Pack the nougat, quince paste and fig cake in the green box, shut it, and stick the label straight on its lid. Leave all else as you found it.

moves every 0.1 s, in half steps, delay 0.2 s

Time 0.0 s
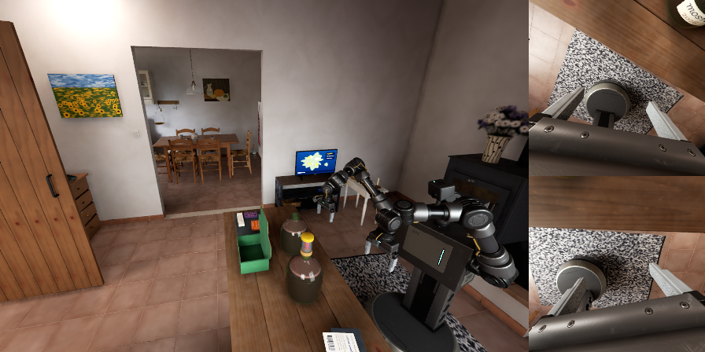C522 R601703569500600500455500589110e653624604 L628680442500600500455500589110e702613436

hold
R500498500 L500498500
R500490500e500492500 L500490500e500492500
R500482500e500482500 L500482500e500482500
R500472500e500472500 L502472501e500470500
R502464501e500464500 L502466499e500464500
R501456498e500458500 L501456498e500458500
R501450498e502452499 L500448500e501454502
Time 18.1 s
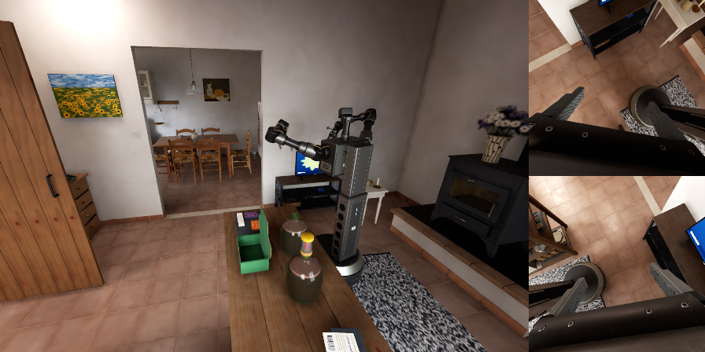C522 R661638829453588499498500600110e750561800 L548638766525588540584500446110e513585679

R498500501 L498500499 B529501521
B533501523
B536501526
B539501529
R498500499 B541501531
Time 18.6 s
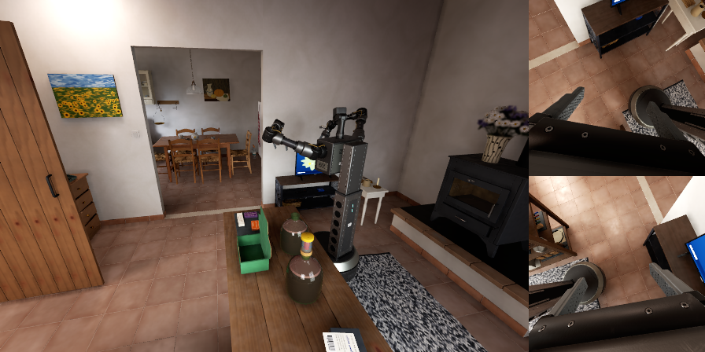C522 R643638839453588496491500600110e732561820 L536638768522588541588500452110e506585679

B545502534
B549502536
B550502537
B553502539
B556502541
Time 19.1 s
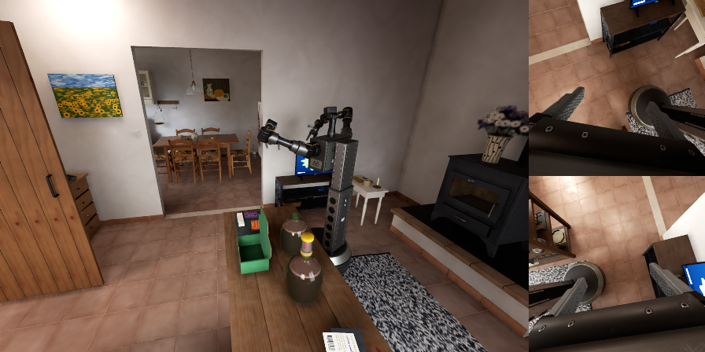C522 R613638854454588490479500598110e702561847 L515638771517588544593500463110e496585679

B559502543
R498500499 B561503546
L496502499 B563503548
B565503548
B567503549
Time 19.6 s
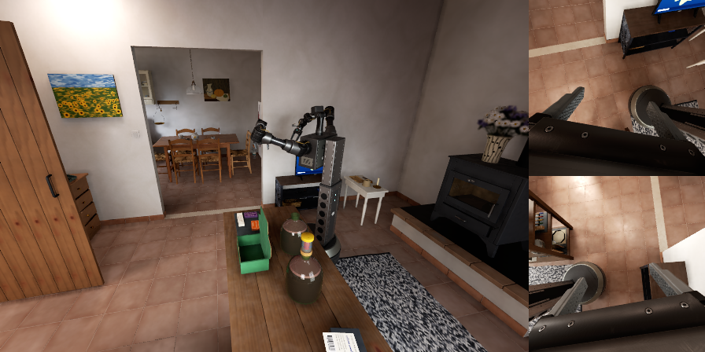C522 R570638869456588483463500593110e658561876 L487638771510588546598500479110e482585677

L500500500 B568504552
B571504553
B572504552
B574504553
B576504556
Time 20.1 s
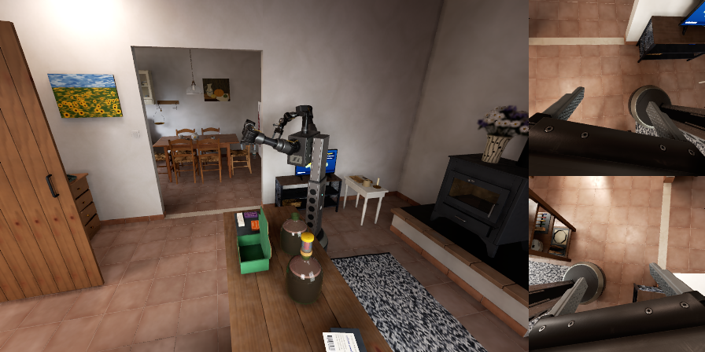C522 R512638877461588474445500584110e602561901 L451638764500588547600500499110e467585672

B577504557
B577504557
B578505559
B578505559
B580505558
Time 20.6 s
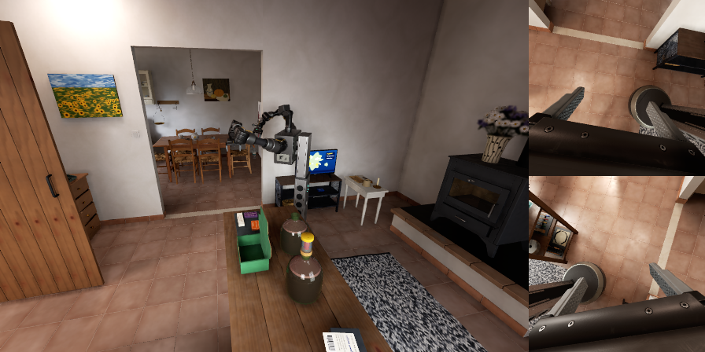C522 R459638875466588467430500572110e536561915 L419638752492588546598500518110e451585663

B581505558
B580505558
B580505559
B580505558
B580505558
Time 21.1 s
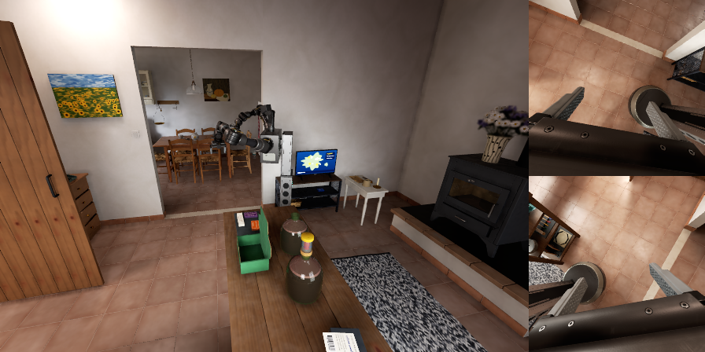C522 R398638859474588461416500555110e465561915 L387638730482588543592500539110e438585651

B579505557
B578504556
B578504556
B578504555
B576504555
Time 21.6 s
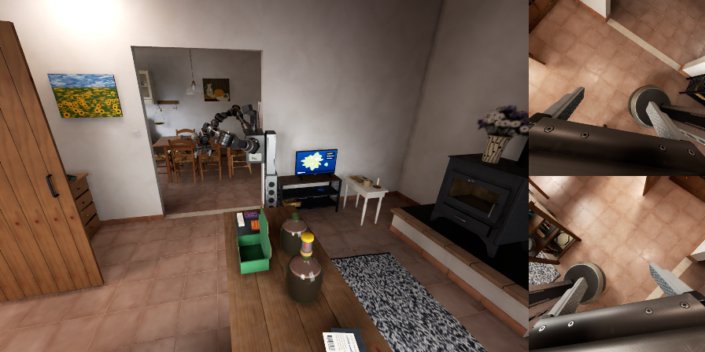C522 R338638827485588456406500533110e396561900 L358638699472588537580500560110e427585636

B575504554
B573504553
B572504551
B571503551
B569503548
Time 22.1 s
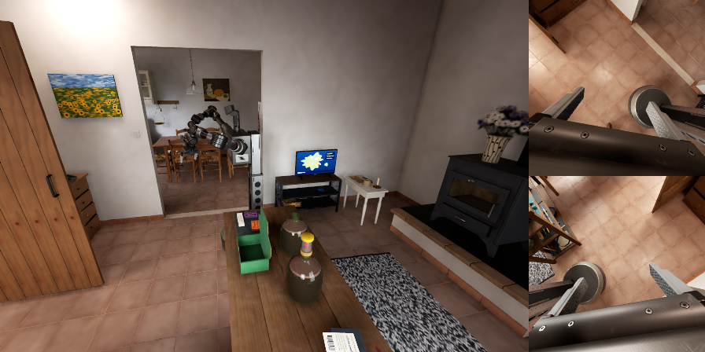C522 R298638792493588454401500515110e336561872 L341638671465588532568500574110e420585620

B567503548
B565503547
B562503545
B561502543
B558502541
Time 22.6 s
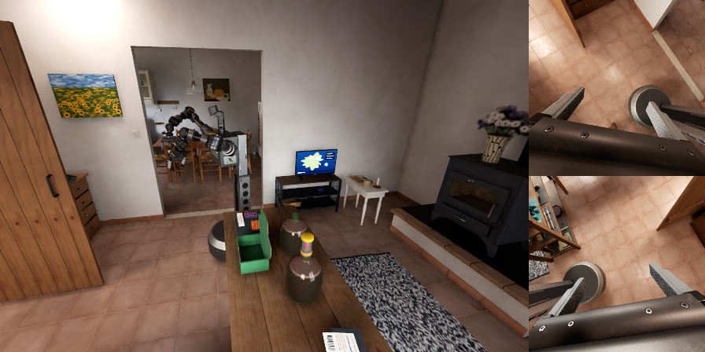C522 R265638751502588453400500497110e288561837 L330638640460588525553500585110e417585604

B556502540
B553502540
B550502536
B548502534
B545501531
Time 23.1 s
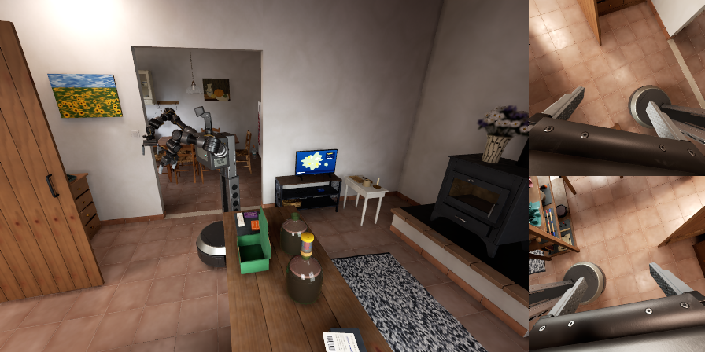C522 R242638710510588454402500480110e254561802 L324638611457588518538500593110e416585592

B542501529
B539501528
B536501527
L502500501 B533501523
B530500520
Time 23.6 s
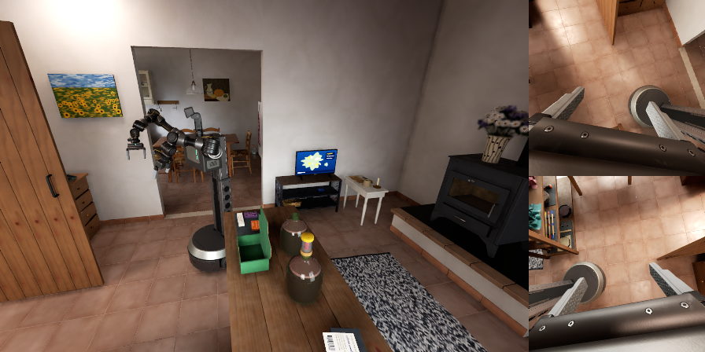C522 R230638680515588456405500469110e232561773 L323638591455588513527500596110e417585582

B526500518
R499500504 L497498503 B522500516
B519500515
L501498502 B516500512
B512500511
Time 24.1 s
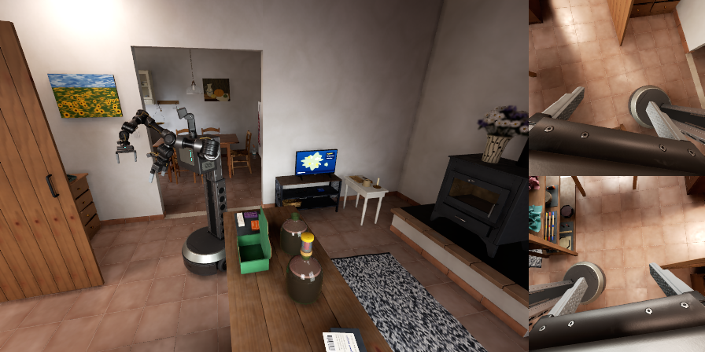C522 R225638663517588457407500463110e220561755 L323638579454588510522500598110e416585576

B508500508
R501498502 B505500505
hold
B503500504
B507500507
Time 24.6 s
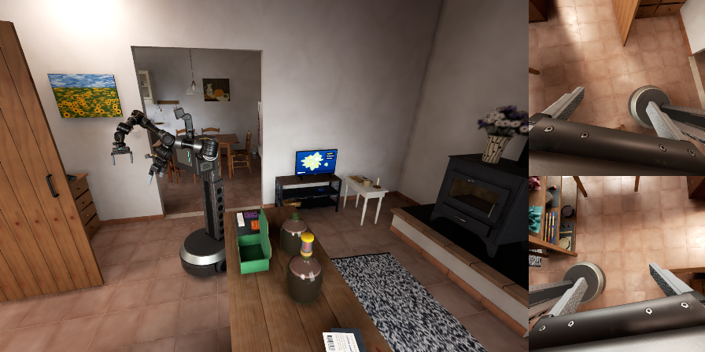C522 R223638656518588457408500461110e217561749 L323638575454588509519500598110e417585574

B513500511
B518500513
B523500516
B528500519
B533501523
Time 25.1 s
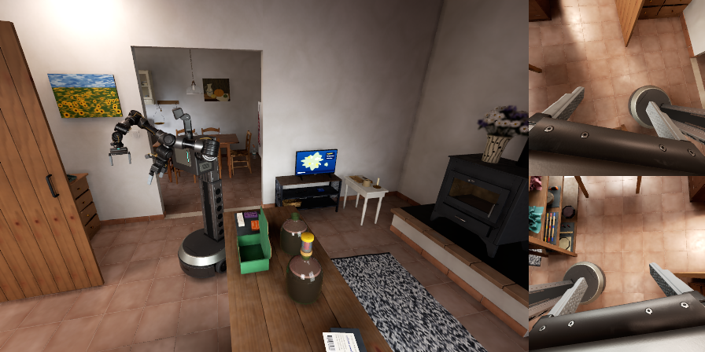C522 R222638647520588457409500458110e211561738 L325638569454588507516500599110e418585571

L502500501 B537501527
R501500496 B541501529
B546501531
B550502536
R499502498 B553502540
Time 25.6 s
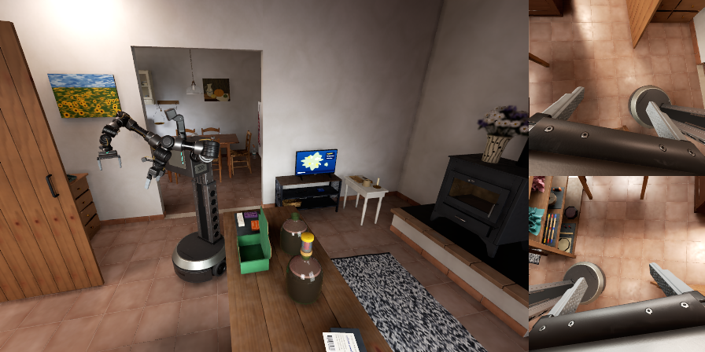C522 R218638620524588459414500450110e198561708 L328638553453588503506500600110e421585562

B557502541
L502500499 B561502543
B564503547
L501502496 B566503550
B569503551
